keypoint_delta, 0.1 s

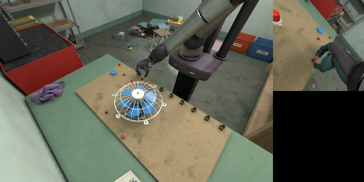R 23 571 638, 0 100 0, -87 0 49, 26, tips 15 26 124, 24 67 126, 6 68 125, -10 40 66, -22 39 59. Base. Camera 626, -2 76 65, 100 3 0

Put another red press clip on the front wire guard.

R500513500t500500500i500500500m500500500r500500500l500500500 B500500500
